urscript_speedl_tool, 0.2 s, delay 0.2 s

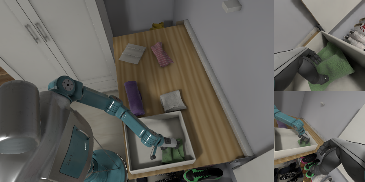R -17 883 -13, -7 95 32, 72 -17 67, 51, tips 15 14 124, 21 79 125, 4 80 125. L 74 1100 302, 1 100 1, -99 1 -15, 52, tips 15 -13 124, 21 -80 125, 4 -80 125. Base. Camera 1915, -9 84 54, 99 11 0

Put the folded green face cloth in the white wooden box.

speedl(in_tool([0.000, 0.000, 0.000, 0.00, 0.00, 0.00]), a=5) # right
rq_move(122) # right
set_thumb([0.000, 0.000, 0.000]) # right
set_index([0.000, 0.000, 0.000]) # right
set_middle([0.000, 0.000, 0.000]) # right
speedl(in_tool([-0.002, -0.010, 0.003, 0.00, 0.00, 0.00]), a=5) # left
rq_move(107) # left
set_thumb([0.000, 0.013, -0.002]) # left
set_index([0.000, -0.008, 0.001]) # left
set_middle([0.000, -0.008, 0.000]) # left
set_base([0.000, 0.000, 0.00])
